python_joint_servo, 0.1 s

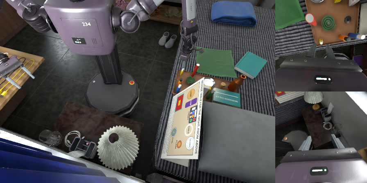R joints 72 131 -80 138 -42 35 -124, 307 -324 356, 40 58 -71, 82 -57 0, 70. L joints 21 133 -113 116 3 8 -45, 6 590 185, 8 12 -99, 87 -50 0, 32. Torso joints 509. Base. Camera 717 295 973, -51 -3 -86, -4 100 -1
right.servo_j([1.249, 2.287, -1.400, 2.410, -0.731, 0.610, -2.162])
right.gripper.move(0.070)
left.servo_j([0.360, 2.324, -1.973, 2.026, 0.051, 0.142, -0.789])
left.gripper.move(0.032)
torso.move(0.509)
base.move(0.000, 0.000, 0.000)

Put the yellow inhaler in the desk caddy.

left.servo_j([0.365, 2.305, -1.976, 2.017, 0.052, 0.132, -0.786])
